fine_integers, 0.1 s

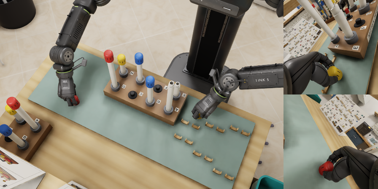R 640 -372 46, 0 0 -100, 87 48 0, 24, tips 13 20 104, 20 57 106, 5 56 106, -8 33 51, -18 33 46. L 472 116 54, 0 0 -100, -88 48 0, 23, tips 13 -22 104, 20 -58 105, 5 -57 105, -8 -34 50, -18 -34 45. Base. Camera 996 155 1155, -40 -23 -89, -45 89 -3
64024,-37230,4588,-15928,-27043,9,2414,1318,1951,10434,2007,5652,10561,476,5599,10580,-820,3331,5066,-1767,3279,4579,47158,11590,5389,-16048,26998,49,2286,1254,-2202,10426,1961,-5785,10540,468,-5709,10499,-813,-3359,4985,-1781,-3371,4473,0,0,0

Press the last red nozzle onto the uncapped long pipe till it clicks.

64013,-37247,4554,-15932,-27043,7,951,1372,3126,10184,1940,5195,10466,505,4967,10355,-827,3343,4983,-1737,3276,4500,47028,10761,9192,-15698,27208,55,786,1537,-4521,9633,1807,-4620,10244,450,-4627,10076,-814,-3460,4815,-1749,-3374,4446,4,-4,-4
